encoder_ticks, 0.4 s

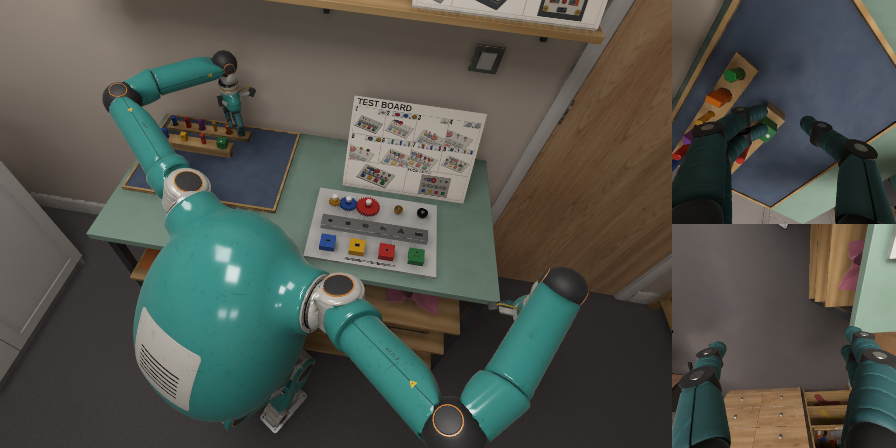R joints 104 141 -69 109 115 -99 -30, 271 -554 1014, 0 0 -100, 89 46 0, 126, tips 0 -75 146, 12 74 147, -12 74 147. L joints 106 107 -74 102 -74 90 -93, 451 459 929, 0 -1 -100, -40 -92 1, 36, tips 0 27 145, 12 -26 147, -12 -26 146. Torso joints 372. Base. Camera -225 -412 1824, 50 33 -80, 60 -80 5
3235,3648,1258,3287,3360,926,1708,126,0,-75,146,12,74,147,-12,74,147,3250,3266,1210,3208,1206,3072,993,36,0,27,145,12,-26,147,-12,-26,146,372,0,0,2048

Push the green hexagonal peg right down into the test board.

3236,3648,1257,3286,3360,926,1706,126,0,-75,146,12,74,147,-12,74,147,3250,3266,1211,3210,1205,3073,995,36,0,27,145,12,-26,147,-12,-26,146,372,-6,12,2048
